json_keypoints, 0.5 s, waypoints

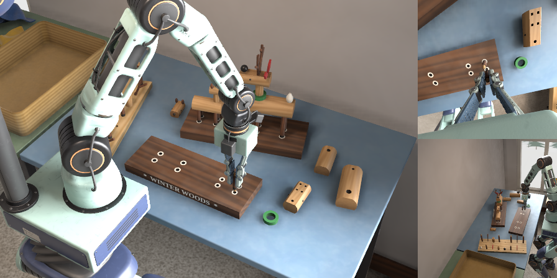R 328 -216 90, -1 0 -100, 1 -100 0, 11. Base. Camera -602 -708 1208, 63 38 -68, 51 -86 -2
{"arm": {"points": [328.9, -215.3, 210.2, 327.6, -200.6, 90.1, 328.0, -231.1, 90.2]}, "base": [0.0, 0.0, 0.000]}

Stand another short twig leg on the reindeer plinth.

{"arm": {"points": [331.4, -213.3, 197.2, 328.9, -204.9, 77.1, 329.2, -224.9, 77.4]}, "base": [-0.1, 0.1, 0.000]}
